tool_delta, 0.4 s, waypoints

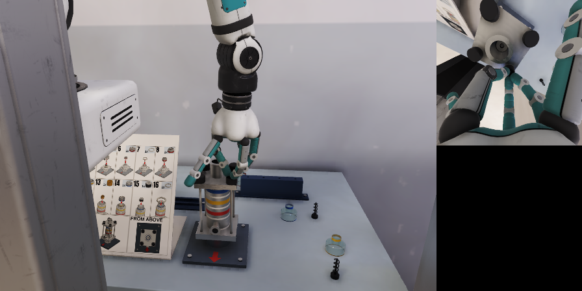R 29 299 667, -4 100 6, 86 7 -51, 4, tips 0 -12 147, 113 -36 129, 7 6 145, -6 7 145, -113 -37 129. Base. Camera 520, 0 34 94, 100 1 0

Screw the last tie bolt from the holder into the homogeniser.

R500499509501499601504t500505498i501500499m496509503r498504503l500500500 B500500500
